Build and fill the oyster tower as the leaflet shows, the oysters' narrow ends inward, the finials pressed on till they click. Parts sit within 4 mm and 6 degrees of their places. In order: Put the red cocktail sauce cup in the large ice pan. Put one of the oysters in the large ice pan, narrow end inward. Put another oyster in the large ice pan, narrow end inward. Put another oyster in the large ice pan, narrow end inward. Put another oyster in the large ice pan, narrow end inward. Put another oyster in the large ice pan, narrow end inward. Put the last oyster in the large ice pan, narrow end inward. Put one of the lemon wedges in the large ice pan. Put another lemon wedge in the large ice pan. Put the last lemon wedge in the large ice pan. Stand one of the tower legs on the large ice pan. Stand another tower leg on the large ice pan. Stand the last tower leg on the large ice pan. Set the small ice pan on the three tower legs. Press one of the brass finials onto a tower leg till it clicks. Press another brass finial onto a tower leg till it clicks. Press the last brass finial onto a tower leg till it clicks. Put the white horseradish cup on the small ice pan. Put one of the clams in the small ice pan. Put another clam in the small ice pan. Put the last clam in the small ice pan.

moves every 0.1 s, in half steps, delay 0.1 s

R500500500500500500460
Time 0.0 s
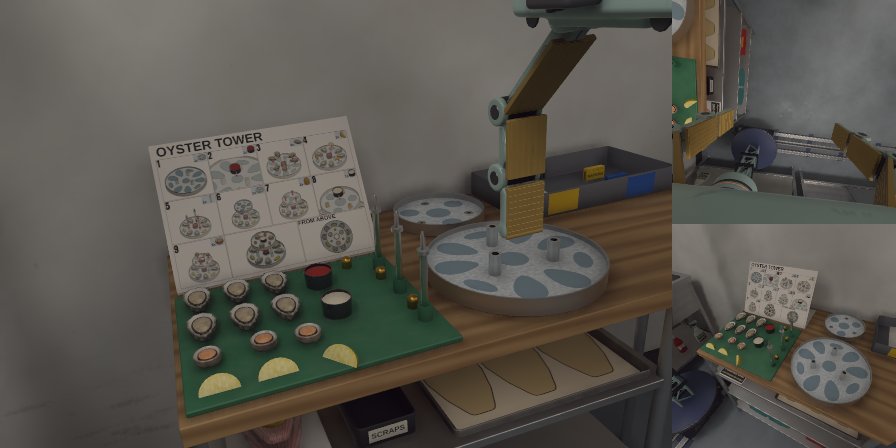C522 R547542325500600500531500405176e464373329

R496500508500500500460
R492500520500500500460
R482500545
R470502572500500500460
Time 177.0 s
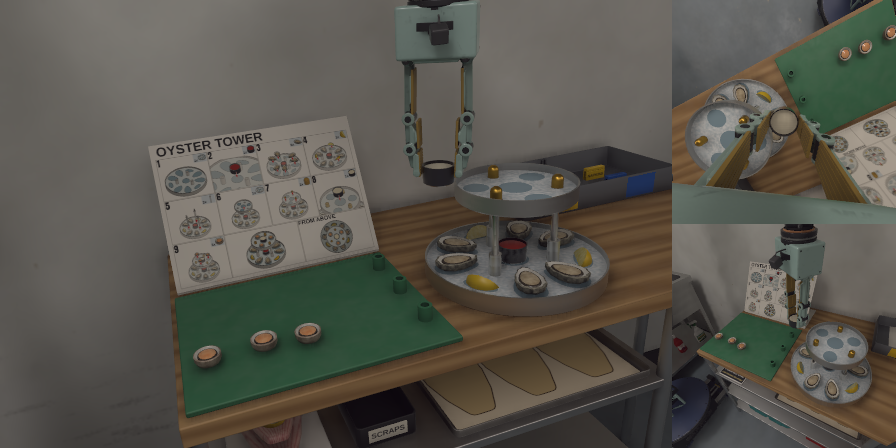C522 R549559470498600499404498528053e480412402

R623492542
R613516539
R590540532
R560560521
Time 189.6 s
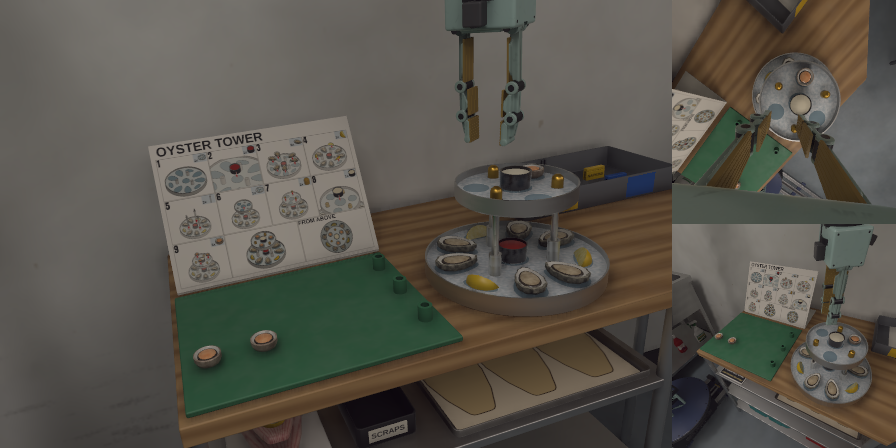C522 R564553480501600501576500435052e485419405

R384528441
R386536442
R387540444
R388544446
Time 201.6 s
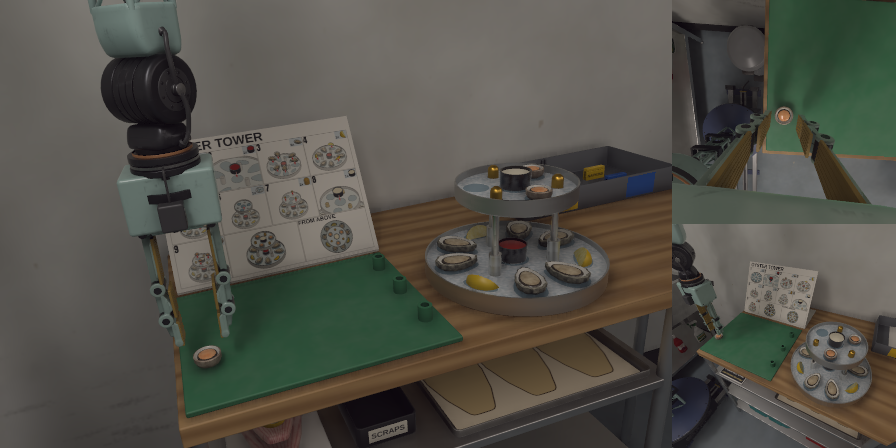C522 R447602422500600500597500524052e443399415

R500546500
R500542500
R500530500
R500514500
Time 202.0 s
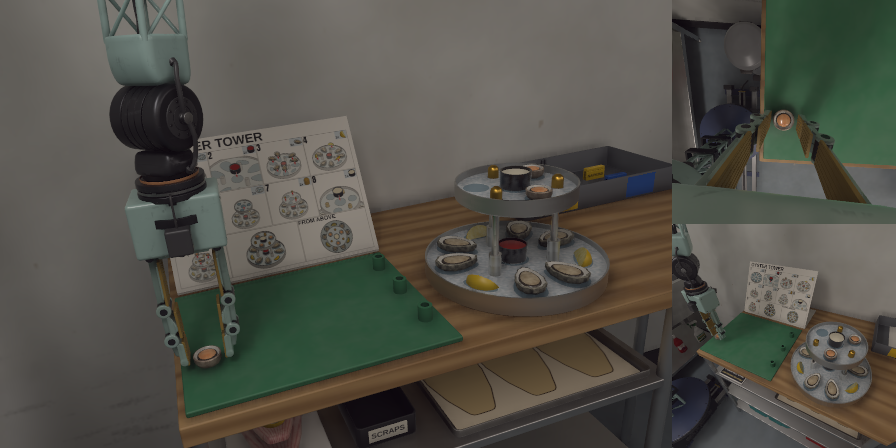C522 R447611422500600500597500524052e447408422

R500506500
hold
hold
hold
R500500500500500500486
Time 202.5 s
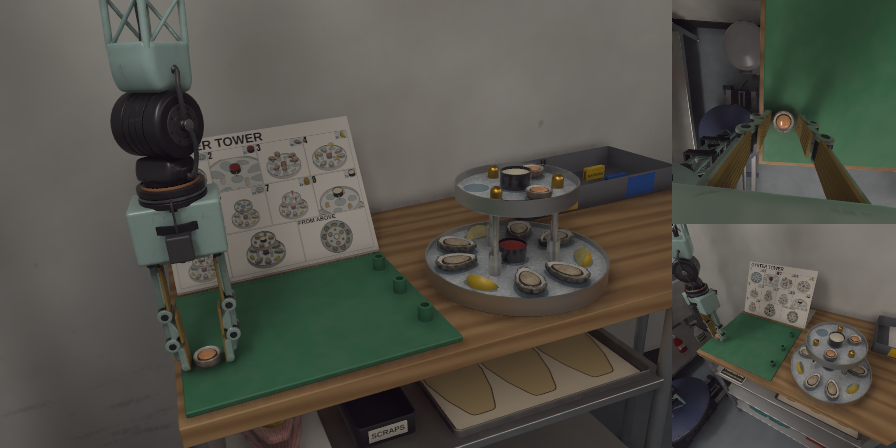C522 R447612422500600500597500524052e448410424

hold
hold
hold
hold
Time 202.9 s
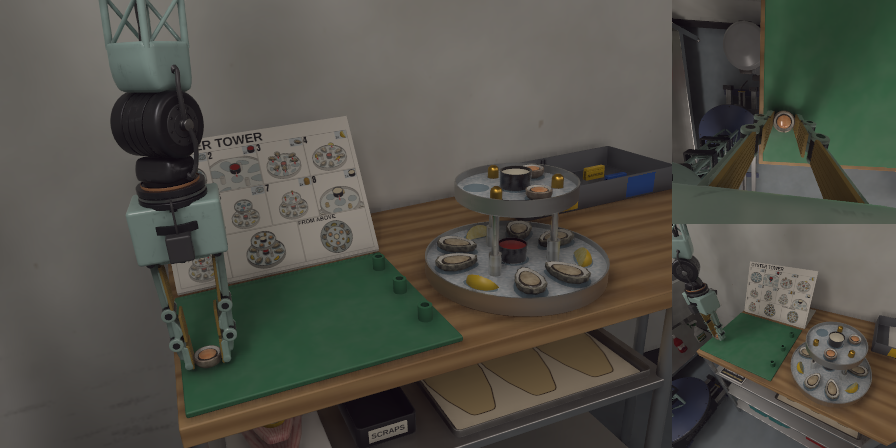C522 R447612422500600500597500524041e448410424

hold
R500492500
R500478500
R508456504500498500500
R521436512500494500500
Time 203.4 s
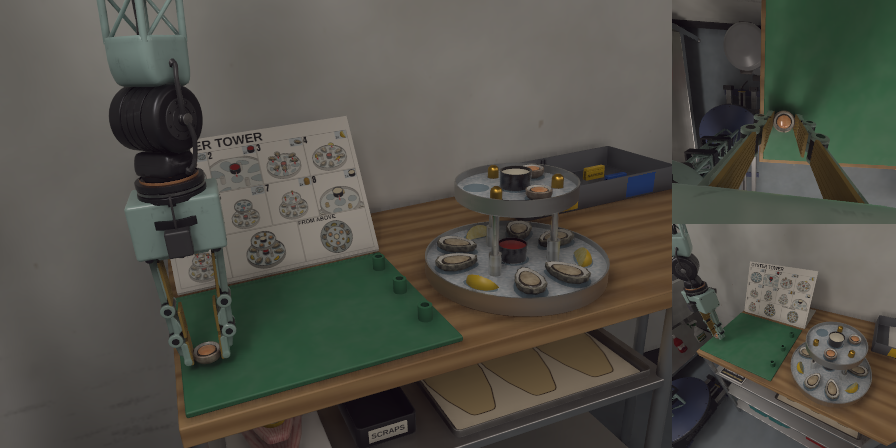C522 R447609422500600500597500524041e447408423

R544422523500486500500
R570414537498480501500
R591414547498476501500
R601418552500474500500
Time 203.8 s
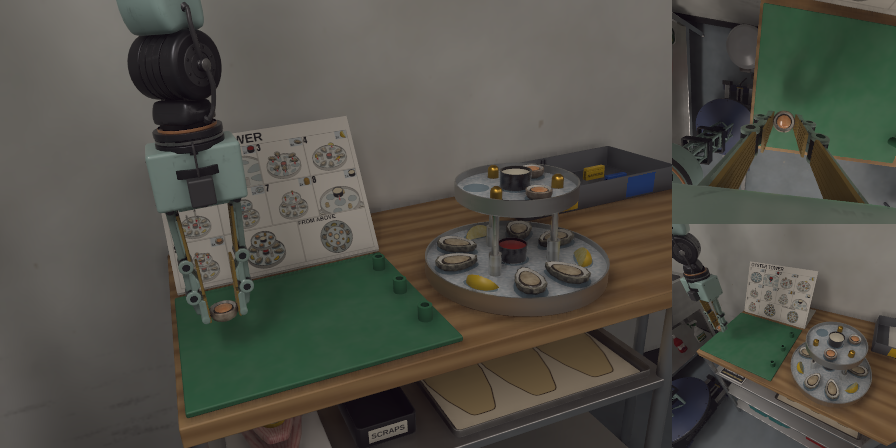C522 R457593428500600500594500534041e445395409

R603424553501472497500
R607428556501470497500
R607432556501470497500
R609436557501470496500
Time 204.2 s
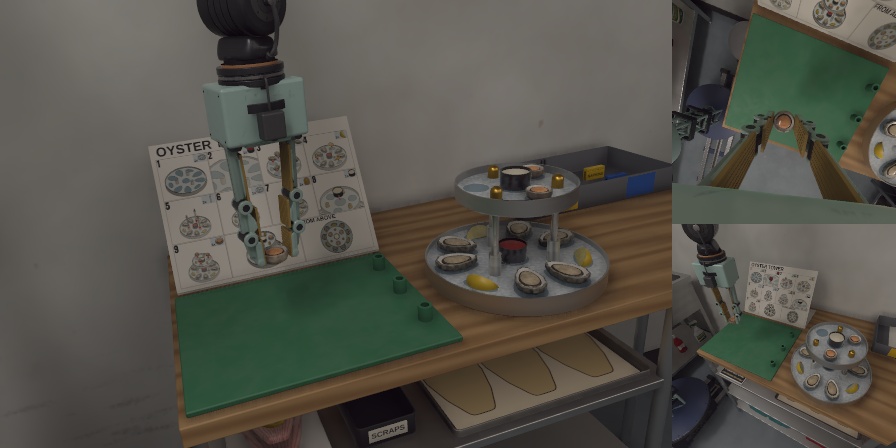C522 R478577439498600500585502553041e448387397

R609438557501470496500
R612440558501468496500
R614446560501468497500
R614450560503468497500
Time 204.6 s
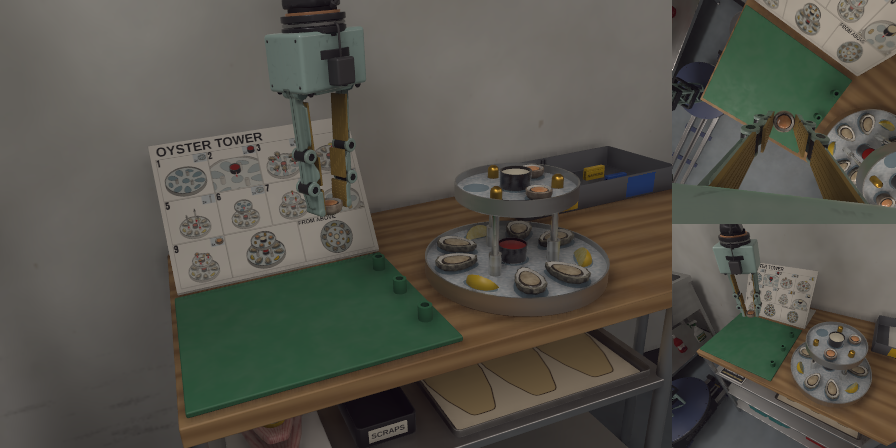C522 R500564451499600499571502570041e453388394

R615456561503468497500
R617460561502468495500
R619466562502468495500
R620474564503466497500
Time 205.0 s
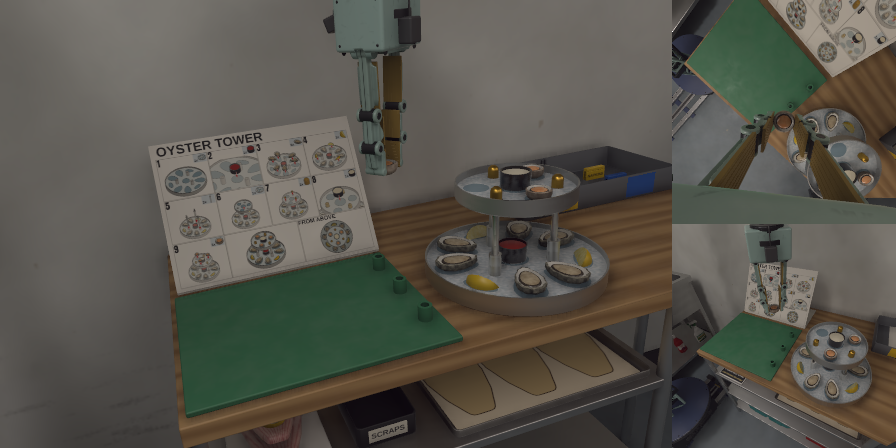C522 R523555463498600499553502585041e462394396

R622486563503466497500
R622502565503466497500
R615524561502468495500
R604552555502472495500
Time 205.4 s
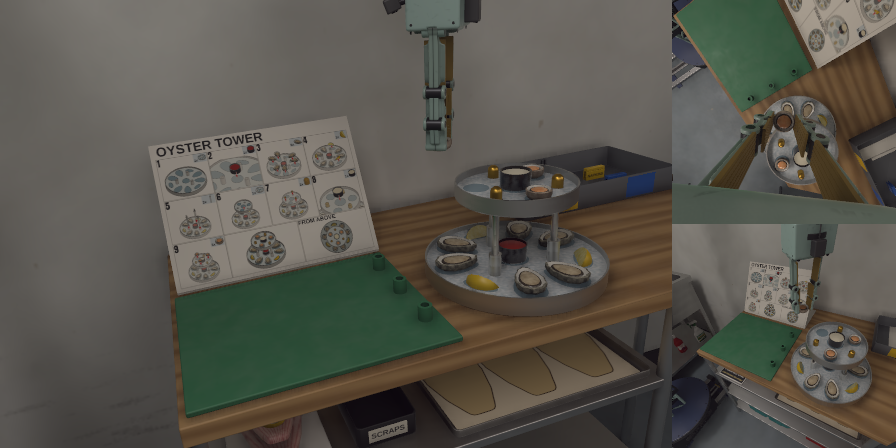C522 R547551476498600499532502595041e475408402

R578576542502478495500
R548586528504486494500
R522578514504494494500
R508560504
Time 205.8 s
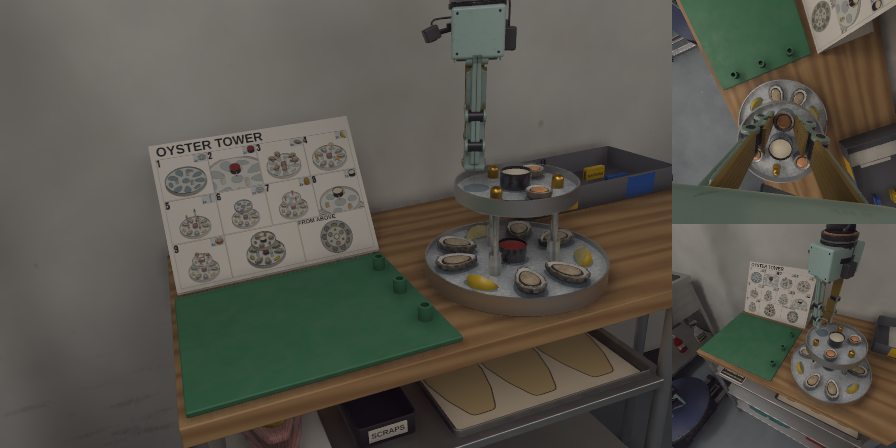C522 R561566484498600499518502598041e487427411

R503538501
R500520500
R500508500
hold
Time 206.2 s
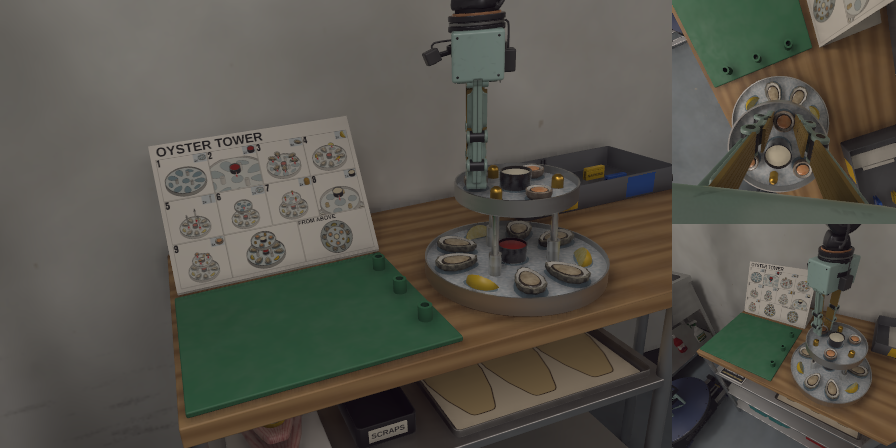C522 R562572484500600500518500598041e488430412

hold
hold
R500502500500500500511
hold
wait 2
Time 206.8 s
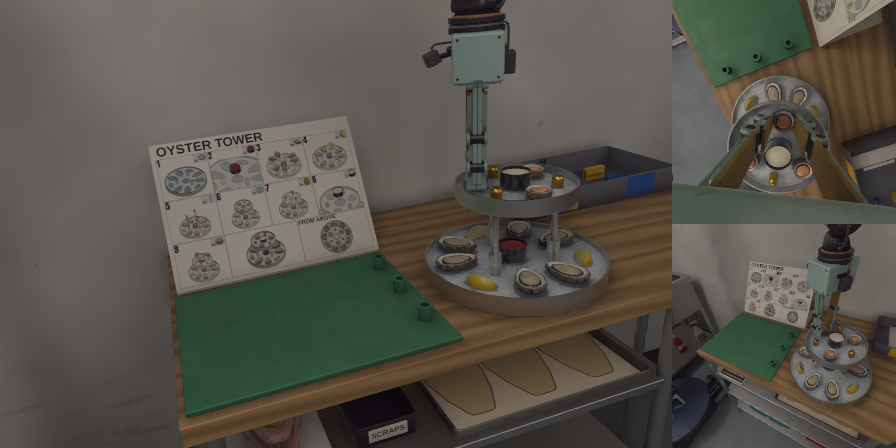C522 R562573484500600500518500598050e488430412

R500498500
R500488500
R500474500
R497448497
